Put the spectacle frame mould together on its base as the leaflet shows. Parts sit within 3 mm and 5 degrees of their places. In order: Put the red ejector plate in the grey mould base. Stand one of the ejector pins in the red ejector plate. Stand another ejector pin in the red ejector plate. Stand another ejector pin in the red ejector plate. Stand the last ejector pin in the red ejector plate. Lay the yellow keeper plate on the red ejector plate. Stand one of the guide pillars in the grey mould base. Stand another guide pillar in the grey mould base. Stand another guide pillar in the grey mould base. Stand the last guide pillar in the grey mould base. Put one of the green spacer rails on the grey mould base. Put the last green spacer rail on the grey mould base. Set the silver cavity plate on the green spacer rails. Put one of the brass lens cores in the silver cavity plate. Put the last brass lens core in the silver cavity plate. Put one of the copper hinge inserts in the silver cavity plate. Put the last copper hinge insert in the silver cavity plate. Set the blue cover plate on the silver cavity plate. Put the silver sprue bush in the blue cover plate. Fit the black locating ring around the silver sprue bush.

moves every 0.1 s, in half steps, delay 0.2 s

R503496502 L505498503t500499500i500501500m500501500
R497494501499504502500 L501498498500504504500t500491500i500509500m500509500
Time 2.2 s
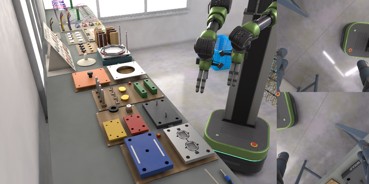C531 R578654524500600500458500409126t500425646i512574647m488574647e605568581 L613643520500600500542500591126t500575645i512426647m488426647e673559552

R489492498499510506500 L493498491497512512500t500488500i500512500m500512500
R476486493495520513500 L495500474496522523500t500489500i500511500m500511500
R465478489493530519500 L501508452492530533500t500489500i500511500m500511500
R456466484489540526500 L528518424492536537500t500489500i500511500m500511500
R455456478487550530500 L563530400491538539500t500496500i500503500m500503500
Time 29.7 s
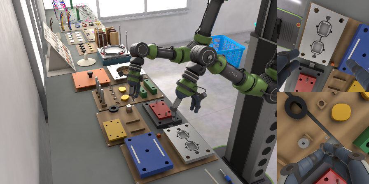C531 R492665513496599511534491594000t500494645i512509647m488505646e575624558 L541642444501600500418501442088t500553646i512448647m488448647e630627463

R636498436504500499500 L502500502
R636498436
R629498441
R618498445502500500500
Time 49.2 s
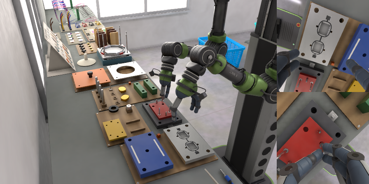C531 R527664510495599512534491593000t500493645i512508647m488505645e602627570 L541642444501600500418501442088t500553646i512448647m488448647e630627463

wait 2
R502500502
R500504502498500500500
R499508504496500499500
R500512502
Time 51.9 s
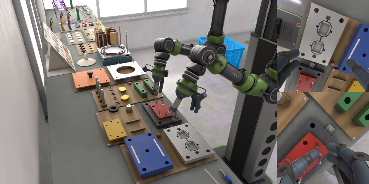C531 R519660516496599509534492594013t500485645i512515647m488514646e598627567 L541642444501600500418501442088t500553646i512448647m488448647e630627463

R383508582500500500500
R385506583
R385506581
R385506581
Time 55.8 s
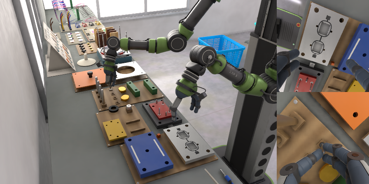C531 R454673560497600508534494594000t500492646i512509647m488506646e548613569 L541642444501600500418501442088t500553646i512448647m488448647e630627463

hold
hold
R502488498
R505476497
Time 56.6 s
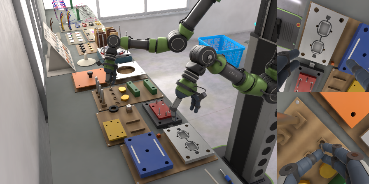C531 R455670559497600508534494594000t500493645i512508648m488504645e549613569 L540642444501600500418501442088t500553646i512448647m488448647e630627463

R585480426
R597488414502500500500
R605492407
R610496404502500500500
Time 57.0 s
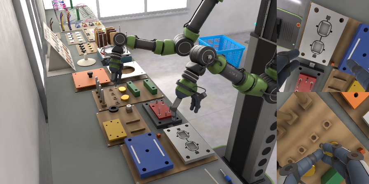C531 R463666552496600509534493594000t500493645i512508648m488504645e557618566 L541642444501600500418501442088t500553646i512448647m488448647e630627463

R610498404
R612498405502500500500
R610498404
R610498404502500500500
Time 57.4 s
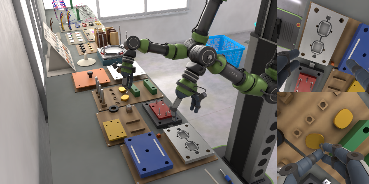C531 R481665535496599510533492594000t500493645i512508648m488504645e571623563 L541642444501600500418501442088t500553646i512448647m488448647e630627463

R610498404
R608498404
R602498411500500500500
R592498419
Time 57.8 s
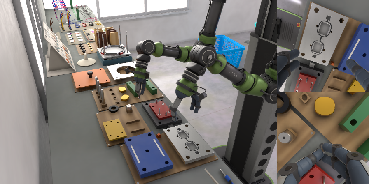C531 R498665520495599511534491594000t500493645i512508648m488504645e584626562 L541642444501600500418501442088t500553646i512448647m488448647e630627463

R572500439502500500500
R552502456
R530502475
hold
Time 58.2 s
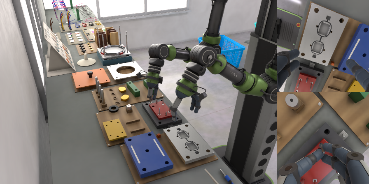C531 R512665507495599512534490594000t500493645i512508648m488504645e591627563 L541642444501600500418501442088t500553646i512448647m488448647e630627463

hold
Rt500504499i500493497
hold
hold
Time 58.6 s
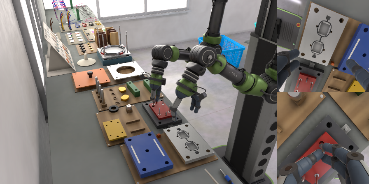C531 R515665505495599512534490594000t500493645i512508648m488504645e592627563 L541642444501600500418501442088t500553646i512448647m488448647e630627463

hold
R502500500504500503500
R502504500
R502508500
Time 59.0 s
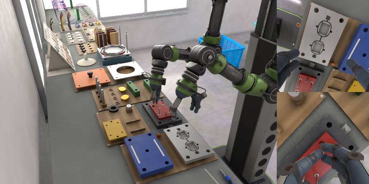C531 R515665505495599512534490594000t500493646i512508647m488504645e592627563 L541642444501600500418501442088t500553646i512448647m488448647e630627463

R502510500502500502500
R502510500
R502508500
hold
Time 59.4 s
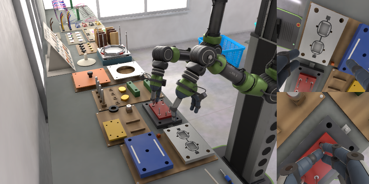C531 R515666505494599514534489593000t500493646i512508647m488504645e593627563 L541642444501600500418501442088t500553646i512448647m488448647e630627463

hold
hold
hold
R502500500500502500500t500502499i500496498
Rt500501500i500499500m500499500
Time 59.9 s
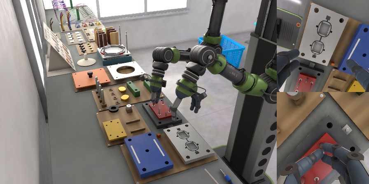C531 R515667505493599514534489593000t500493646i512508647m488504645e593627563 L541642444501600500418501442088t500553646i512448647m488448647e630627463

Rt500498500i500502500m500502500
R500496500t500497500i500503500m500503500 L500500502
R500486500t500496500i500504500m500505500 L487504505500502500500
R500474502t500492500i500507500m500509501 L471510510
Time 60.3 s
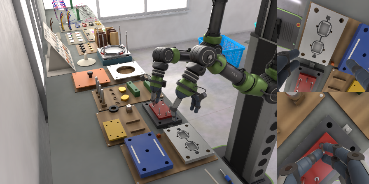C531 R515667505494599514535489593000t500492646i512509648m488504646e593627563 L541642444501600500418501442088t500553646i512448647m488448647e630627463

R495460503t500492500i500507499m500510501 L443520519500506502500
R483450505m500508501 L419530526500508502500
R455446509498498498500 L395536534500510502500
R425446515i500501500 L382542537500512500500
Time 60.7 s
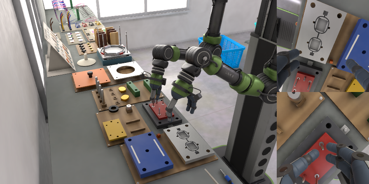C531 R514663505493599514535489593014t500483646i512516647m488513646e592627563 L535644445501600500417500444088t500553646i512448647m488448647e627627463

R396450521499500496500m500501500 L375544540500514500500
R377452524497500495500m500501500 L372546539500514500500
R366452526497500493500 L371544541502514502500
R364452527497500493500 L371544541502514502500
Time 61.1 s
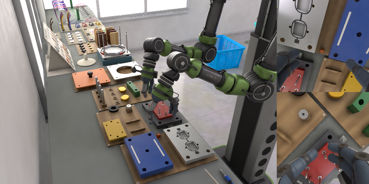C531 R502655507495599513534489593018t500482646i512518647m488516647e584626559 L517651451501600500414501449088t500553646i512448647m488448647e615625463

R364450527497500493500 L373544541502514502500
R364450527 L373544541500514502500
R364450527497500495500 L373544539500512502500
R364452527497502495500 L373544539500512502500
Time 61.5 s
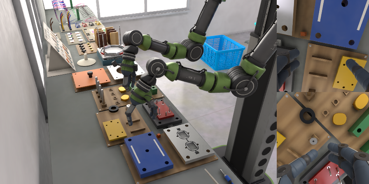C531 R481648511499599512533489594018t500482646i512518647m488517647e565620553 L496659457501600500410501456088t500553646i512448647m488448647e598619464

R370454526497502495500 L380544537502512502500
R381456522 L393544533502512502500
R405464517498500498500 L421542525
R432472515 L450536516499506504500
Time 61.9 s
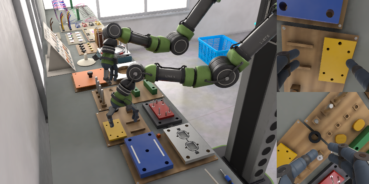C531 R459641515503599510534490594018t500482646i512518647m488517647e546609551 L476666463502600500407501462088t500553646i512448647m488448647e580609466

R462482508 L476524507
hold
hold
R502496498
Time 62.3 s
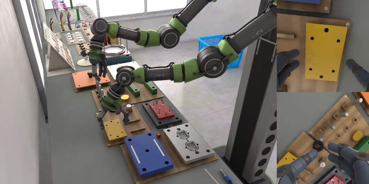C531 R448637518504599510533490594018t500482646i512518647m488517647e534600550 L467672466501600500406501465088t500553646i512448647m488448647e569599468

hold
hold
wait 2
R505498497 L504496499
hold
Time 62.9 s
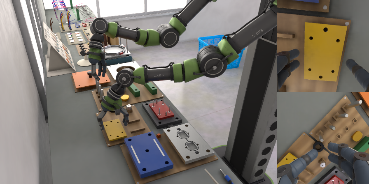C531 R447637518503599510534490594018t500482646i512518647m488517647e533599550 L467672466500600500406500465088t500553646i512448647m488448647e568598468

hold
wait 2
L504510499
L504524499502502500500
L504532499
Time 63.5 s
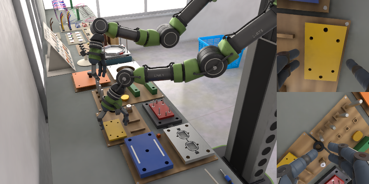C531 R447637517503599510534490594018t500482646i512518647m488517647e533599550 L467672466500600500406500465088t500553646i512448647m488448647e568598468

L504532499
L504522499500500500500
hold
hold
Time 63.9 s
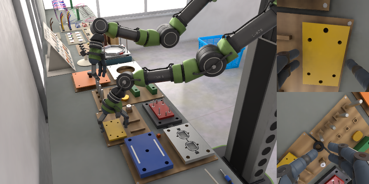C531 R447637517503599510534490594018t500482646i512518647m488517647e533599550 L467676466500600501406500466088t500553646i512448647m488448647e567597467

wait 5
L504496501
hold
hold
hold
Lt500497500i500504500m500504500
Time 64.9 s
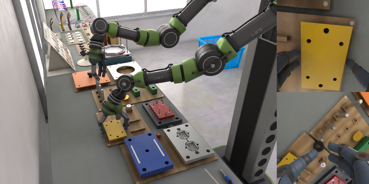C531 R447637517503599510534490594018t500482646i512518647m488517647e533599550 L467678466500600500406500466088t500553646i512448647m488448647e566596468

Lt500496500
Li500505500m500505500
Lt500496500i500505500m500505500
Lt500496500i500505500m500505500
Lt500501500i500505500m500505500
Lt500495500i500504500m500504500
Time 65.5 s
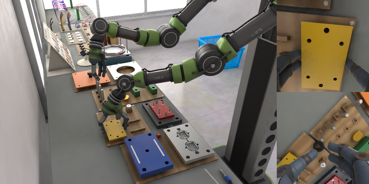C531 R447637517503599510534490594018t500482646i512518647m488517647e533599550 L467678466500600500406500466078t500549646i512454647m488454647e566596468

Lt500484498i500511499m500511499
Lt500473496i500518498m500518498
Lt500472496i500520498m500520498
L504494499t500471495i500524497m500523497
